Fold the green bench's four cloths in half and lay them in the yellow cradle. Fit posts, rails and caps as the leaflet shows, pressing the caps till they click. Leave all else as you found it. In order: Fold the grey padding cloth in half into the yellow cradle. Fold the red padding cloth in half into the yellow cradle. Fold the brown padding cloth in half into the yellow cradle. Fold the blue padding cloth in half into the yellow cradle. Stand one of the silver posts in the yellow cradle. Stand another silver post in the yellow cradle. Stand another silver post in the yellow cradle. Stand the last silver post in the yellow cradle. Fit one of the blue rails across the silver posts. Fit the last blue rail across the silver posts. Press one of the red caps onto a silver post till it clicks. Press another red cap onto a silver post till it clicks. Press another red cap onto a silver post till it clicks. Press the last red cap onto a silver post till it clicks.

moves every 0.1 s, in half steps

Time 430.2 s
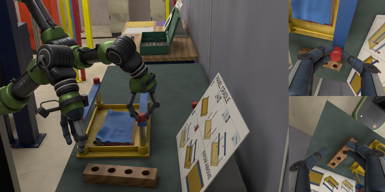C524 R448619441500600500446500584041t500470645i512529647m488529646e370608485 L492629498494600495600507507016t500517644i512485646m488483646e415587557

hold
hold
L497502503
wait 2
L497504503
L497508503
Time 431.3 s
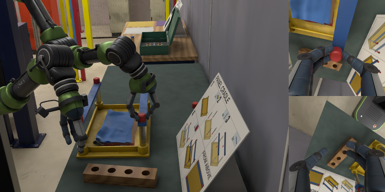C524 R448619442501600500446500584041t500470645i512529647m488529646e370608485 L492629498494600494600506507016t500517644i512485646m488483646e415587557

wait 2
L497516503
L497518503
hold
L495518504t500477489i500517493m500519493
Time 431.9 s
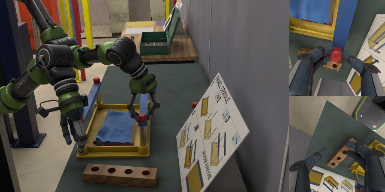C524 R448619442501600500446500584041t500470645i512529647m488529646e370608485 L492629497494600494600506507016t500517644i512486645m488483646e415586557

hold
hold
L497502503500500500500
hold
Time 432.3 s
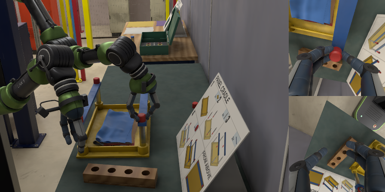C524 R448619442501600500446500584041t500470645i512529647m488529646e370608485 L492629498494600494600506507016t500516643i512485645m488482646e415587557

L497498503
L497496503
L495496504500500500500
hold
